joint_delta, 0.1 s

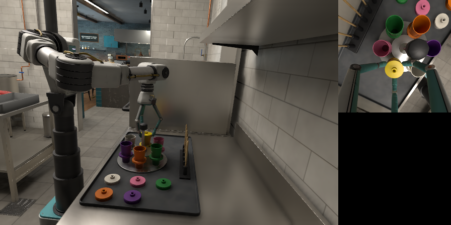R joints 76 43 -82 102 -103 93 57, 484 -137 104, 2 -5 -100, -100 -2 -2, 51, tips 0 -32 199, 27 15 199, -28 16 199. Torso joints 452. Base. Camera 639 -1026 462, -6 96 -26, 100 8 6

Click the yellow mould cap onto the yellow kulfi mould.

R488513508501508478488485t500516496i481487494m519486494 B500500500
